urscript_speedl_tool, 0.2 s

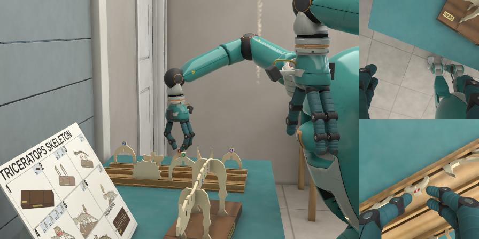R -2 391 1610, 7 100 -2, 80 -6 -59, 21, tips 0 -20 145, 12 19 146, -12 19 146. L 231 186 840, 0 100 1, -18 -1 98, 126, tips 0 75 145, 12 -74 147, -12 -74 147. Base. Camera 485, 0 18 98, 100 0 0

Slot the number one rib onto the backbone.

speedl(in_tool([-0.001, -0.002, 0.040, 0.00, 0.00, 0.00]), a=5) # right
rq_move(212) # right
set_thumb([0.000, 0.000, 0.000]) # right
set_index([0.000, 0.000, 0.000]) # right
set_middle([0.000, 0.000, 0.000]) # right
speedl(in_tool([0.000, 0.000, 0.000, 0.00, 0.00, 0.00]), a=5) # left
rq_move(0) # left
set_thumb([0.000, 0.000, 0.000]) # left
set_index([0.000, 0.000, 0.000]) # left
set_middle([0.000, 0.000, 0.000]) # left
set_base([0.000, 0.000, 0.00])
